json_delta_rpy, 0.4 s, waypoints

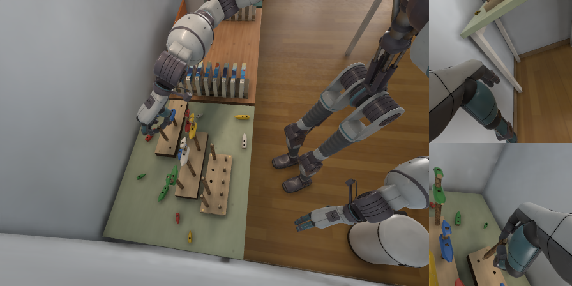R 760 -71 942, 5 2 -100, 95 30 5, 2, tips 24 40 133, 27 69 136, 9 55 79. L 249 382 653, 0 0 -100, -100 0 0, 119, tips 21 14 152, 30 -130 154, 6 -130 154. Base. Camera 618 406 1627, -6 -46 -89, -96 27 -8

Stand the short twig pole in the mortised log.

{"right": {"position": {"x": -0.1, "y": 0.8, "z": -38.3}, "rotation": {"roll": -0.2, "pitch": -0.4, "yaw": 0.0}, "grip": 0.00, "thumb": {"thumb_x": 0.8, "thumb_y": 6.2, "thumb_z": -2.2}, "index": {"index_x": 1.2, "index_y": -5.9, "index_z": -2.6}, "middle": {"middle_x": 0.0, "middle_y": -0.4, "middle_z": 0.1}}, "left": {"position": {"x": -0.1, "y": 0.0, "z": -0.4}, "thumb": {"thumb_x": 0.0, "thumb_y": -0.1, "thumb_z": 0.0}, "index": {"index_x": 0.0, "index_y": 0.1, "index_z": 0.0}, "middle": {"middle_x": 0.0, "middle_y": 0.1, "middle_z": 0.0}}, "base": {"forward": 0.0, "left": 0.1, "turn_left": 0.0}}
